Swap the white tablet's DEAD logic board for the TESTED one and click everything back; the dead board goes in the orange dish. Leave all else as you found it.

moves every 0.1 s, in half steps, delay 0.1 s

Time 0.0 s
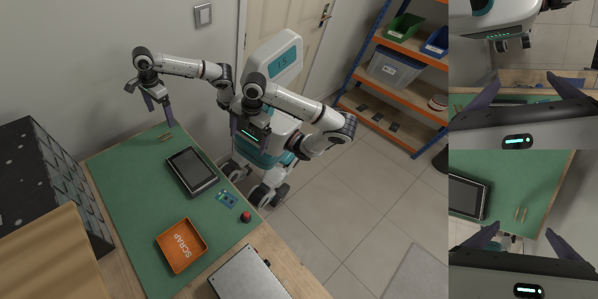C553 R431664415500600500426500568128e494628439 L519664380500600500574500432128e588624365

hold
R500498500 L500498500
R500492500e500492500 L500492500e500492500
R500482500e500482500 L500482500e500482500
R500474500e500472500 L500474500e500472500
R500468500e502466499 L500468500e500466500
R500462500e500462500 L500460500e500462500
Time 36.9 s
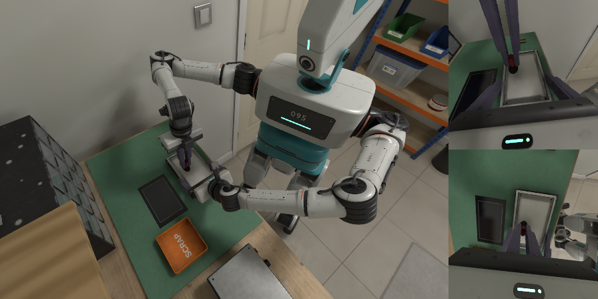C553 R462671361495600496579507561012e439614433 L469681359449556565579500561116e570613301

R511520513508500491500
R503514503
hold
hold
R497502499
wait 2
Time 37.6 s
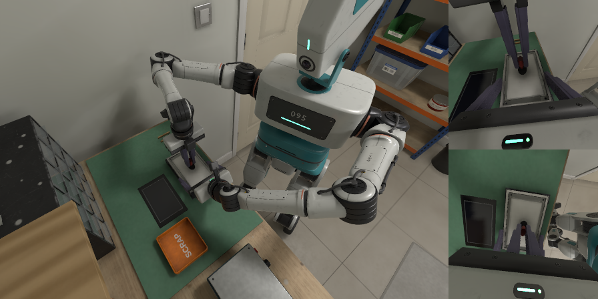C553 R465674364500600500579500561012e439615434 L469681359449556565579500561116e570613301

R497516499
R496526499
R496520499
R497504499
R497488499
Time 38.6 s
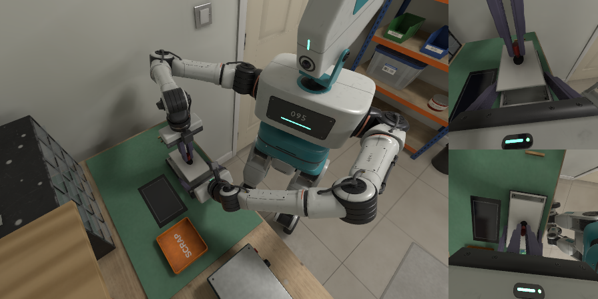C553 R464662363500600500579500561012e439613433 L469681359449556565579500561116e570613301

R439462432e501478445
R432488422e502486442
R428504419
R429516420
R439544432498502501500
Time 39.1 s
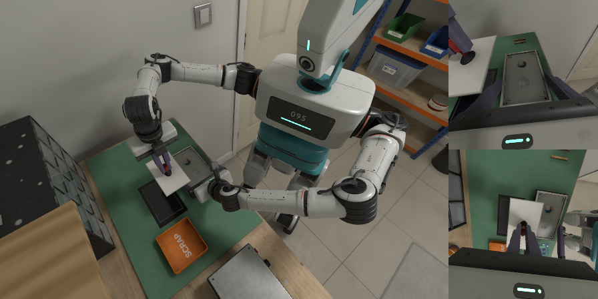C553 R447655343501600501579499561012e440607417 L469681359449556565579500561116e570613301

R453572448
R471588472
R488592489
R497582499
R500566500
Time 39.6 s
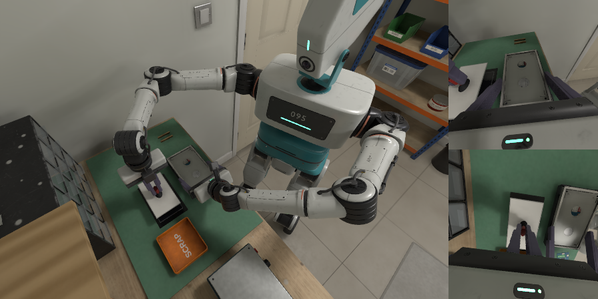C553 R439674334500600500580500561012e440614408 L469681359449556565579500561116e570613301

R497546499
R497532499
R498518501
R498506501
hold
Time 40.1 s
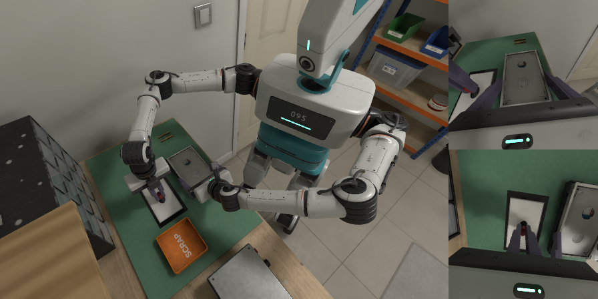C553 R439683334500600500579500561012e440618409 L469681359449556565579500561116e570613301

hold
R498504501490500514500
R501504502482500527500
R504504505477500531500e494494553
R504506505478500529500
R503506503482500523500
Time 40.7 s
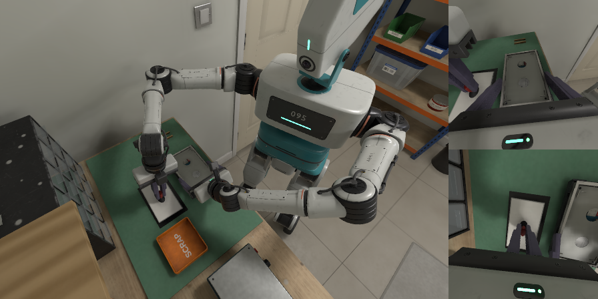C553 R440682335484598488578520559012e439617417 L469681359449556565579500561116e570613301

R502496499488500515500
R505480503497500503500
R506464506504500494500
R518454523509500489500
R535452543512500485500
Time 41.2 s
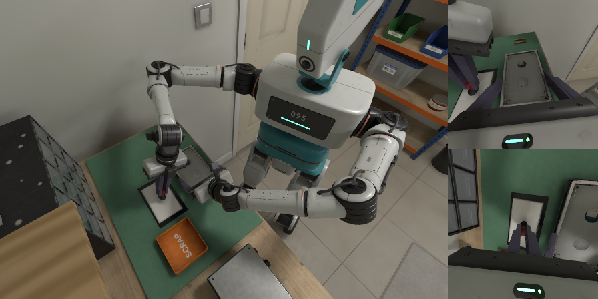C553 R441678336474595480575532557012e439616422 L469681359449556565579500561116e570613301

R551464563512498485500
R561482575512498485500
R561498575513500483500
R557506569513500483500
R549510559513500483500e503496528
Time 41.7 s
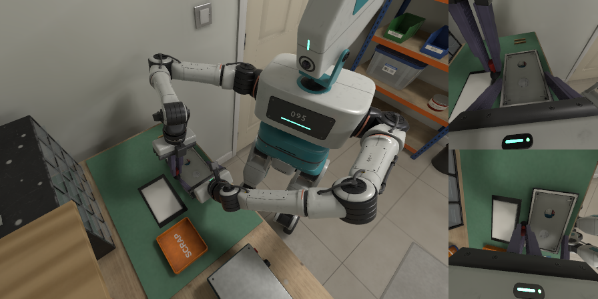C553 R455670353487599490578516560012e439614430 L469681359449556566579500561116e570613301

R539514546513500483500e502500518
R523520526511500488500e500504506
R510522511506500492500
R503514503503500495500
hold
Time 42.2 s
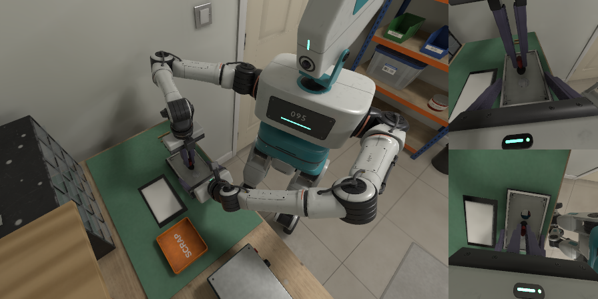C553 R465674364499600499579501561012e439615434 L469681359449556566579500561116e570613301

R497502499
hold
hold
R497516499
R497528499
R498520501
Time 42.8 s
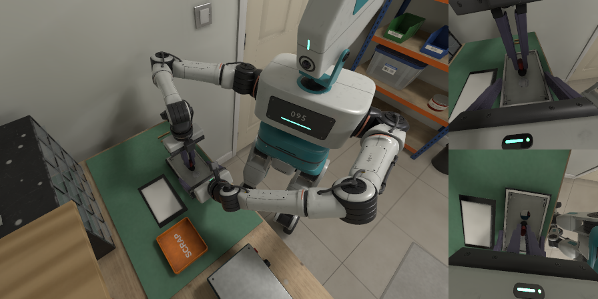C553 R465676364500600500579500561012e439615434 L469681359449556566579500561116e570613301

R499504498
R499488498
R497466499
R497438499
R497418497
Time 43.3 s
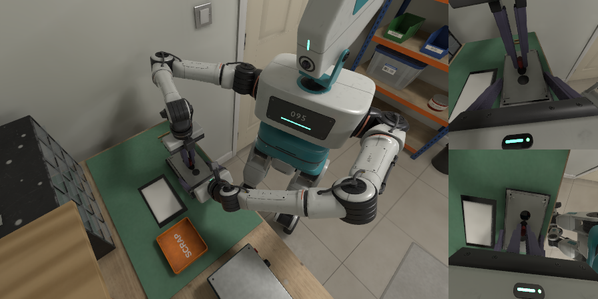C553 R465672364500600500579500561012e439615434 L469681359449556566579500561116e570613301

R490410489
R477412476
R457436453
R441466431e502474444
R431488420501502502500
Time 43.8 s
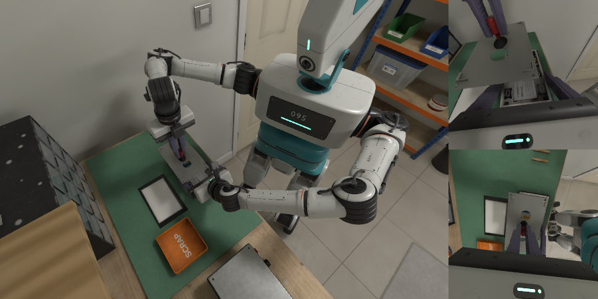C553 R458651356501600500579499561012e439608427 L469681359449556566579500561116e570613301

R428500419
R430518422
R433536427
R453566448
R473592471
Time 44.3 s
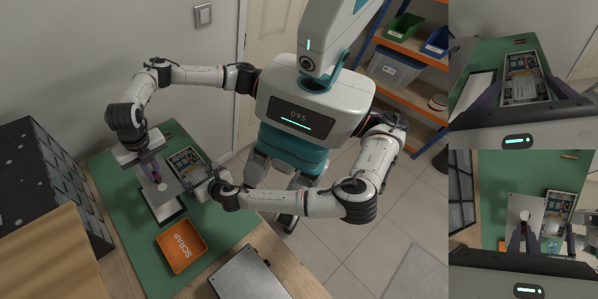C553 R441654336501600501580499560012e441606409 L469681359449556566579500561116e570613301

R485600488
R492594496498502501500
R497578499
R498562501e497516505
R500544500
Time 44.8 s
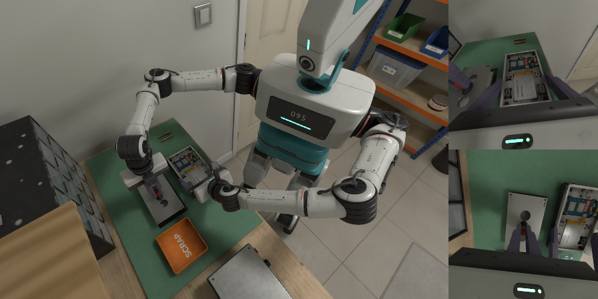C553 R439678334500600500580500560012e440616408 L469681359449556566579500561116e570613301

R499528498
R497516499
hold
hold
R498504501492500513500
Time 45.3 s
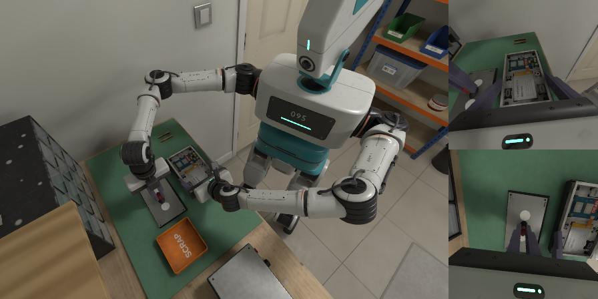C553 R439683334500600500580500560012e440617409 L469681359449556566579500561116e570613301

R501504502481500525500
R503504503477500531500
R504504505479500530500
R503504503482500523500
R503498501488500515500
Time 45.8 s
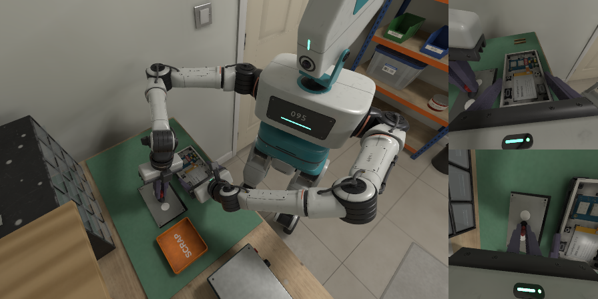C553 R440682335476596483576530557012e439617418 L469681359449556566579500561116e570613301

R501478504
R502464512503500497500
R502454537508500491500
R501454565509500489500
R503464590509498489500
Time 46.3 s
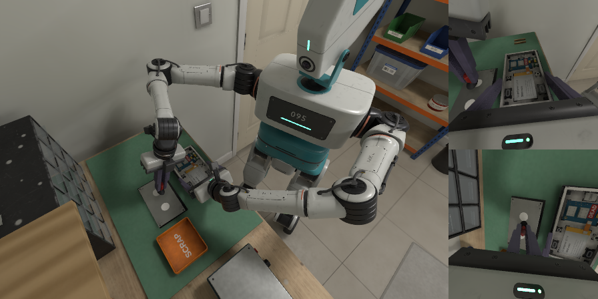C553 R441675339475595481576531557012e439615424 L469681359449556566579500561116e570613301

R503480604509498489500
R505492608511500488500
R505500610511500488500
R503504611511498488500
R503510611511498488500
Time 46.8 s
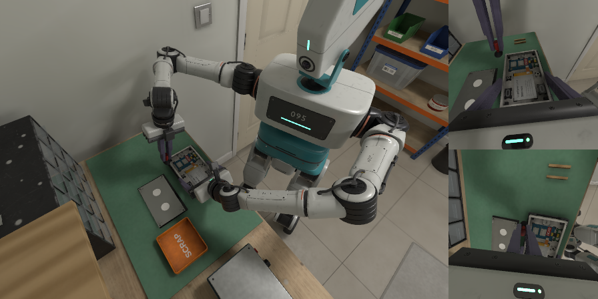C553 R442669370486598489578518560012e442617447 L469681359449556566579500561116e570613301

R505528595511500488500
R505548577509500489500
R501558548509500489500
R501558521509500489500
R500546506508500491500
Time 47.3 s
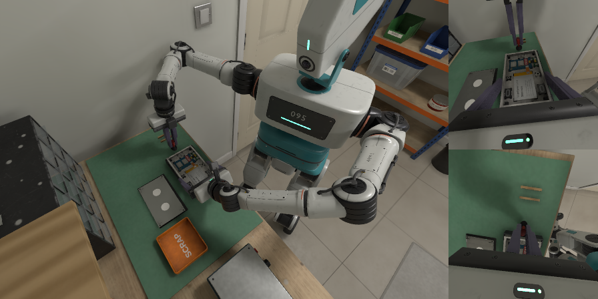C553 R444679390497600497579504561012e451622466 L469681359449556566579500561116e570613301

R499532503505500496524
R498518501
hold
hold
hold
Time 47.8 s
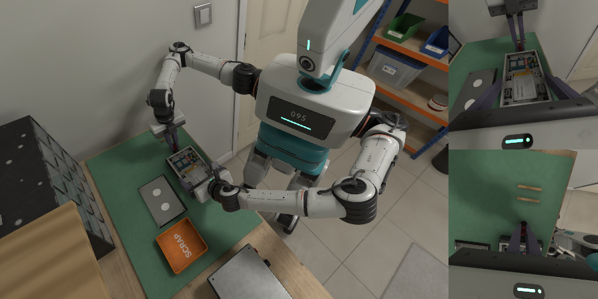C553 R444685391499600500579500561019e450622465 L469681359449556566579500561116e570613301

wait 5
R497500499
hold
hold
R499500498
hold
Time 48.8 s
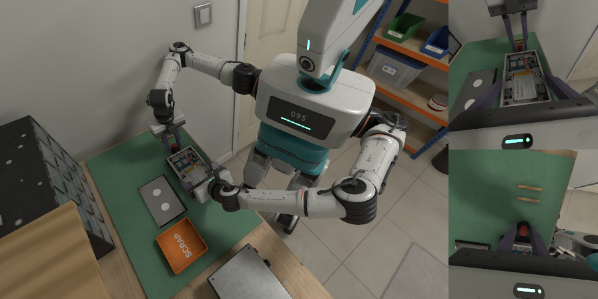C553 R444685391499600500579500561036e450622465 L469681359449556566579500561116e570613301

R497500499
R497486499
R499468498499500498484
R504448492
R510436486
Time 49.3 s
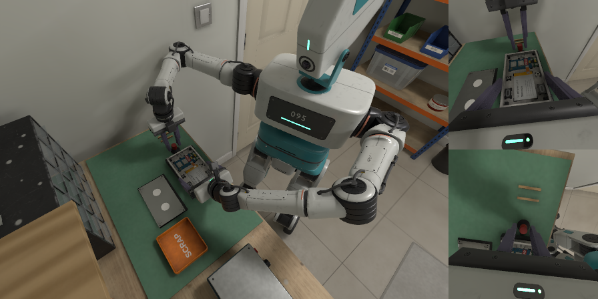C553 R444681391500600500579500561036e450621465 L469681359449556566579500561116e570613301

R531442466
R550458447
R561480435e470478428
R562500433e473474425
R558518440
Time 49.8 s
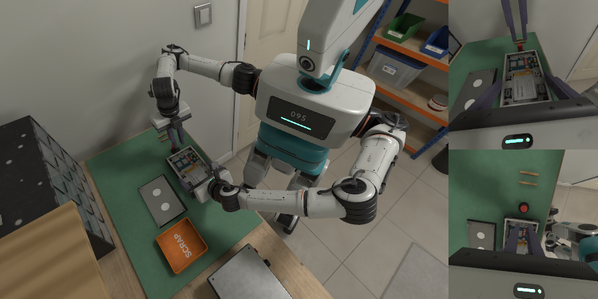C553 R454667380500600500579500561020e444618452 L469681359449556566579500561116e570613301

R547530451
R531540466
R516542480
R506536492
R499526498
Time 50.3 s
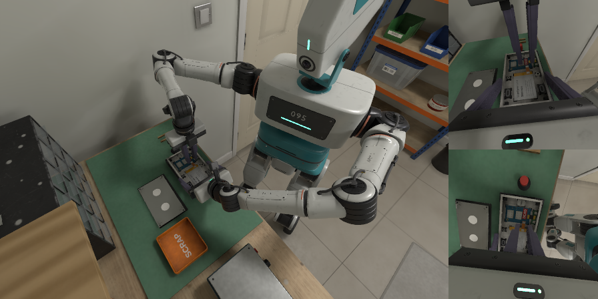C553 R466675369500600500579500561020e440616439 L469681359449556566579500561116e570613301

R497514499
hold
hold
hold
R497514499
R499526498500498500480
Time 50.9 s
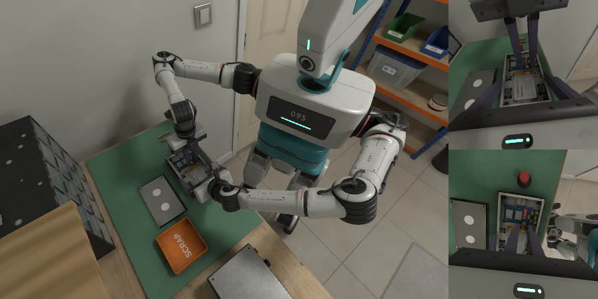C553 R466679369500600500579500561020e440617439 L469681359449556566579500561116e570613301

R499520498
R497508499500500500500
hold
R497500499
R496488499
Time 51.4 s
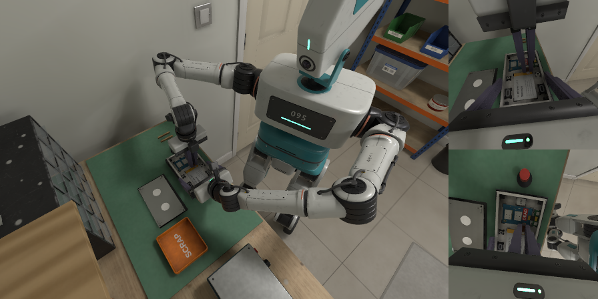C553 R466682368500600500579500562009e440618439 L469681359449556566579500561116e570613301

R494474500500496500500
R480464511500486500500
R463460523500474500500
R443468538502468499500
R425480548502468499500
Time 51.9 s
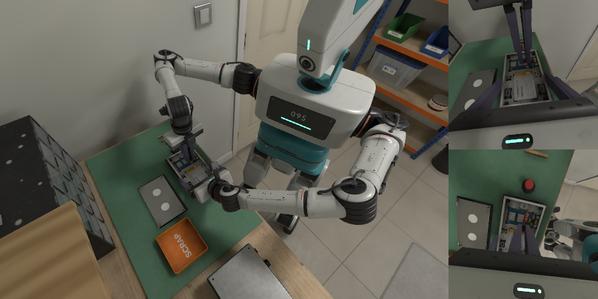C553 R462675371500600499572501570009e441617443 L469681359449556566579500561116e570613301

R419492553502468499500
R417502553501468502500
R419516553501468502500
R424528549501468502500
R437542540501468502500
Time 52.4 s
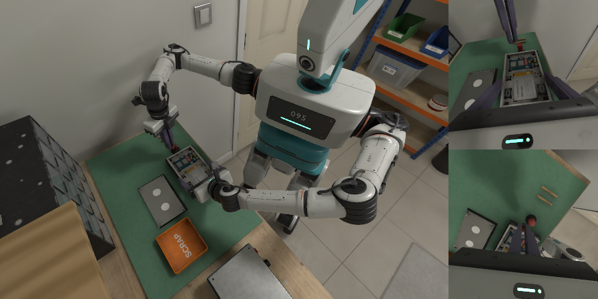C553 R443672384500600499550500587009e447620459 L469681359449556566579500561116e570613301

R453552529501468502500
R470554517501468502500
R485550507500470500500
R494538502500476500500
R496526499500484500500
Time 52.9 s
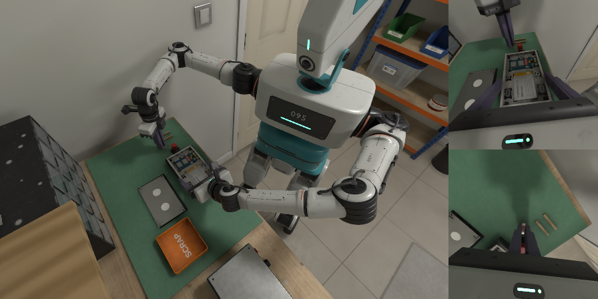C553 R430684392500600500522500598009e450621465 L469681359449556566579500561116e570613301

R499514498
R499506498
hold
hold
R497502499
hold
hold
hold
R499502498500500500511
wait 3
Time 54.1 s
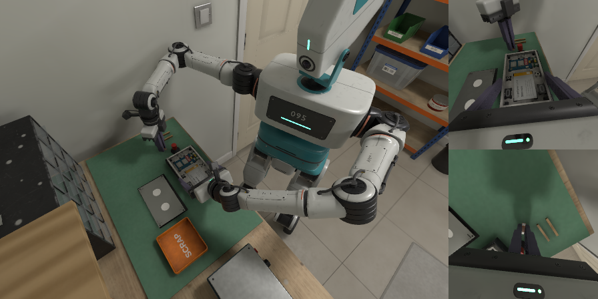C553 R430689392500600500512500599009e450621465 L469681359449556566579500561116e570613301

hold
hold
R498496501500496500500
R500482500500490500500
R503464497500482500500
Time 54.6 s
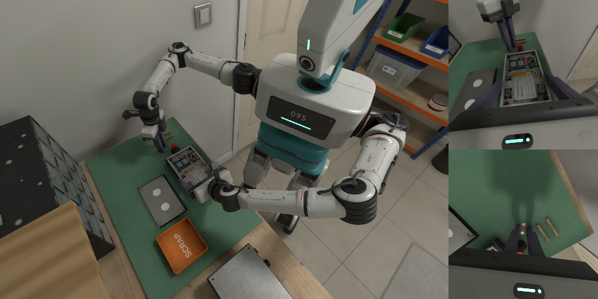C553 R430688392500600500511500599020e450621465 L469681359449556566579500561116e570613301

R514448491502474499500
R532446483502468499500
R559460474500466500500
R578478468500466500500
R583492464501466497500
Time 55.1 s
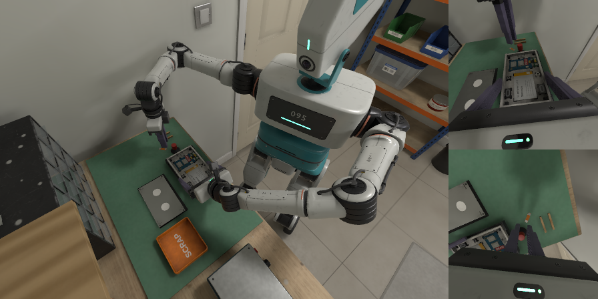C553 R438676389499600500486500599020e449621463 L469681359449556566579500561116e570613301

R583500464501464497500
R575506466499464498500
R564508472499466498500
R551512477499466498500
R537516483499470498500
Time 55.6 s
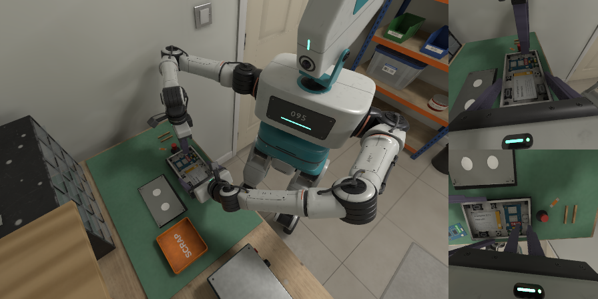C553 R459675380499600500454500589020e444620453 L469681359449556566579500561116e570613301

R520518489499478498500
R507516496499486498500
R500510500
R497504499
hold
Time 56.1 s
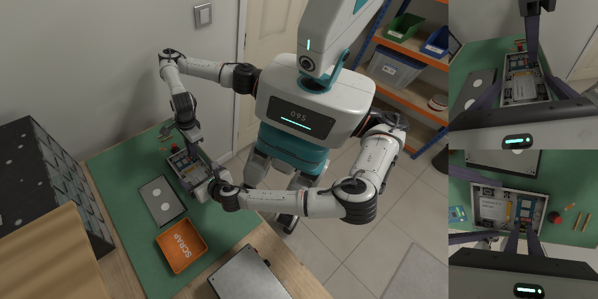C553 R465679378500600500438500579020e443620450 L469681359449556566579500561116e570613301

hold
R497514497
R498526494502500499480
R499520496
hold
hold
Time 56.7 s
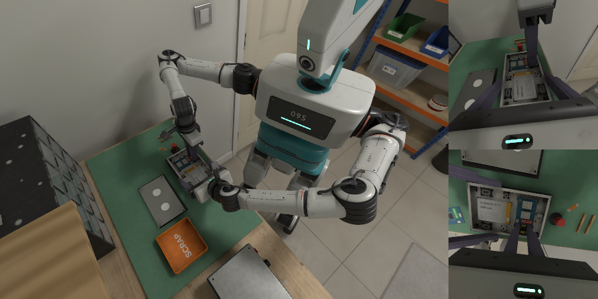C553 R465682377500600500438500579020e442621449 L469681359449556566579500561116e570613301

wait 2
R499500498
R499488498
R496474499
R473468503
R448470503
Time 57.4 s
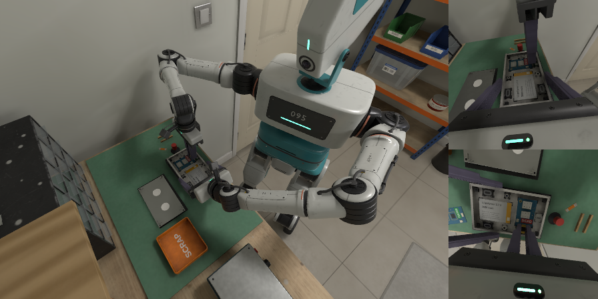C553 R465679377500600500438500579012e442620449 L469681359449556566579500561116e570613301

R424478506
R408490508
R401502508
R406514508
R422532507
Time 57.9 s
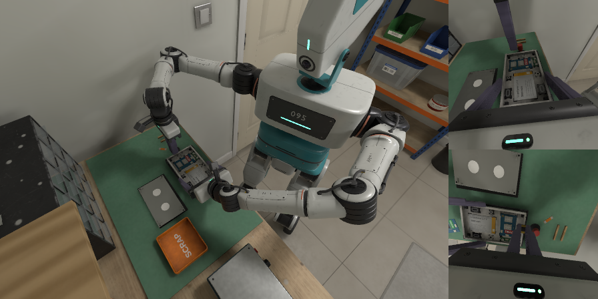C553 R445674379501600500438501579012e444620453 L469681359449556566579500561116e570613301

R442548505
R466554501
R485550501
R496540499
R497526499
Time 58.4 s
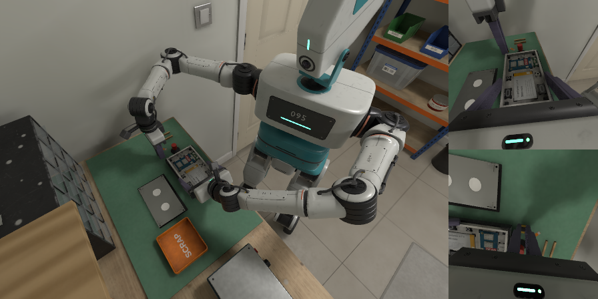C553 R431686380501600500438500579012e444622454 L469681359449556566579500561116e570613301

R499514498
hold
hold
R498504501500500500510
R498504501500500500509
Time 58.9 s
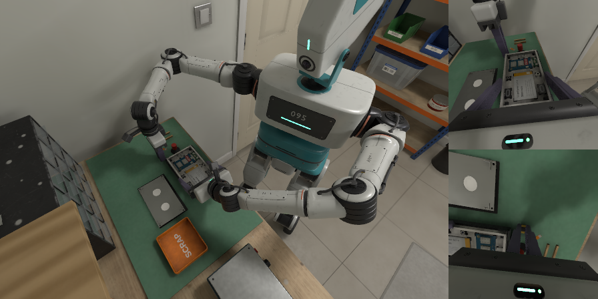C553 R431689380500600500438500579012e444622454 L469681359449556566579500561116e570613301

hold
hold
hold
hold
R499500498500500500512
R501486497
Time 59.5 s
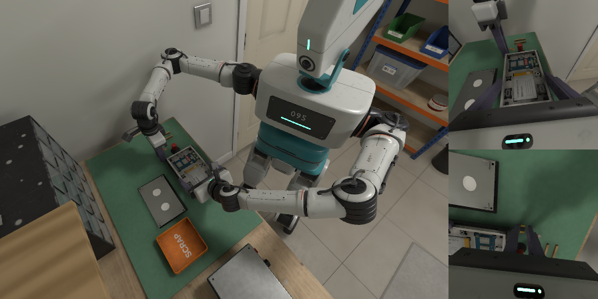C553 R431689381500600500438500579021e445622454 L469681359449556566579500561116e570613301

R501466497
R511446494
R525436487
R552446478
R573466473
